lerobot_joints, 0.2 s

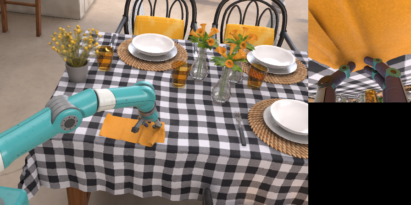R joints 50 63 39 0 67 -141, 505 -443 777, 44 -12 -89, 40 91 8, 13, tips 0 -14 122, 10 14 123, -10 13 123. Torso joints 380. Camera -504 -508 1628, 80 5 -59, 12 -99 7
{"j1.pos": 50.4, "j2.pos": 62.6, "j3.pos": 39.0, "j4.pos": 0.2, "j5.pos": 67.1, "j6.pos": -141.0, "grip.pos": 13, "thumb_x.pos": 0.0, "thumb_y.pos": -14.4, "thumb_z.pos": 122.1, "index_x.pos": 9.7, "index_y.pos": 13.9, "index_z.pos": 122.8, "middle_x.pos": -9.7, "middle_y.pos": 13.0, "middle_z.pos": 123.1, "t1.pos": 380.1}

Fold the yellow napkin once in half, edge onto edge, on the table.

{"j1.pos": 50.3, "j2.pos": 62.5, "j3.pos": 39.3, "j4.pos": -0.7, "j5.pos": 65.9, "j6.pos": -140.0, "grip.pos": 21, "thumb_x.pos": 0.0, "thumb_y.pos": -17.8, "thumb_z.pos": 122.1, "index_x.pos": 9.7, "index_y.pos": 20.6, "index_z.pos": 122.9, "middle_x.pos": -9.7, "middle_y.pos": 16.8, "middle_z.pos": 123.1, "t1.pos": 380.0}
